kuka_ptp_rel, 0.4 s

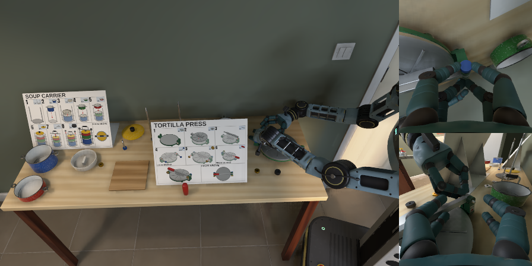R joints 8 21 0 74 103 -55 -1, 574 -211 77, 63 75 -18, 77 -64 0, 63, tips 19 -40 131, 19 39 132, -19 40 131, -19 -40 131. L joints 54 -14 -43 35 53 -50 -159, 611 -147 75, 28 -62 -74, 95 5 31, 15, tips 18 16 130, 19 -15 130, -19 -5 131, -19 4 131. Torso joints 738. Base. Camera 533 838 1080, 26 -65 -71, -94 -33 -4

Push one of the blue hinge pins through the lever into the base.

R: PTP_REL {A1 0.06, A2 -0.01, A3 -0.01, A4 -0.10, A5 0.01, A6 -0.02, A7 -0.03}
R: GRIP(63.1)
L: PTP_REL {A1 0.09, A2 -0.08, A3 0.04, A4 -0.23, A5 0.06, A6 0.05, A7 -0.11}
L: GRIP(21.6)
L: SET_thumb({thumb_x -0.6, thumb_y 30.3, thumb_z 12.9})
L: SET_index({index_x 2.0, index_y -43.6, index_z 27.2})
L: SET_middle({middle_x 0.0, middle_y -41.8, middle_z 31.0})
L: SET_ring({ring_x 0.0, ring_y 41.9, ring_z 31.6})
